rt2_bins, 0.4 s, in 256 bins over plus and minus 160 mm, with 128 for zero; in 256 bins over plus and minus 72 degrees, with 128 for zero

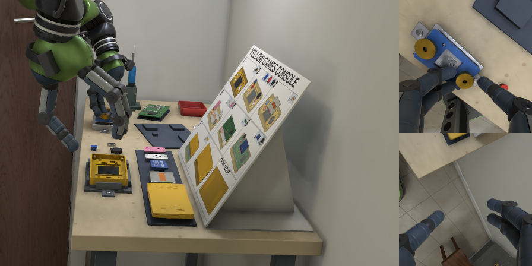R 455 -121 189, 44 10 -89, 90 -3 44, 59, tips 0 -38 145, 12 38 147, -12 38 147. L 237 561 47, 0 -1 -100, 85 -53 0, 30, tips 0 26 146, 12 -21 147, -12 -21 147. Base. Camera 761 -967 443, -17 95 -26, 97 20 9

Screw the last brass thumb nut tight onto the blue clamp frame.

0 128 128 128 128 128 128 135 128 128 128 128 128 128 128 128 128 128 128 128 128 128 125 231 128 124 126 128 130 127 128 130 127 128 128 128
